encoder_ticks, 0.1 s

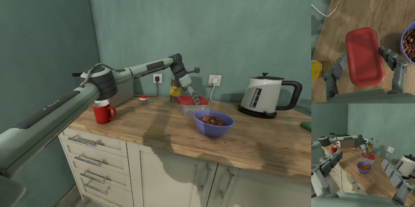R joints 30 70 44 138 -72 70 26, 362 -223 1235, 76 64 -7, 64 -76 -6, 116. L joints 106 14 -90 49 -71 71 -30, 770 -4 1009, 33 -44 -84, -89 -45 -11, 97. Torso joints 285. Head 17 20. Camera 157 28 1187, 90 28 -34, 30 -95 0
2390,2841,2546,3621,1232,2844,2345,116,3249,2209,1024,2605,1242,2856,1706,97,285,2245,2273

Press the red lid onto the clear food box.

2389,2840,2547,3621,1232,2844,2344,116,3242,2173,1041,2559,1257,2880,1630,87,285,2245,2273
